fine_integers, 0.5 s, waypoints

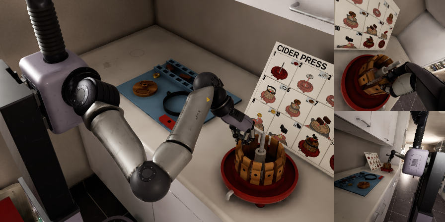R 361 -416 153, 4 2 -100, 42 -91 0, 4, tips 12 29 104, 20 44 106, 5 47 105, -9 36 47. Base. Camera -233 -891 868, 46 63 -63, 78 -63 -7
36100,-41647,15271,-30608,-6737,-630,356,1237,2950,10427,2038,4448,10567,537,4684,10495,-882,3598,4730,0,0,0

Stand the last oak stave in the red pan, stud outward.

36058,-41716,14697,-30811,-6270,-985,0,1432,4142,10030,1857,3782,10334,495,4198,10270,-879,3563,4805,8,-21,-3
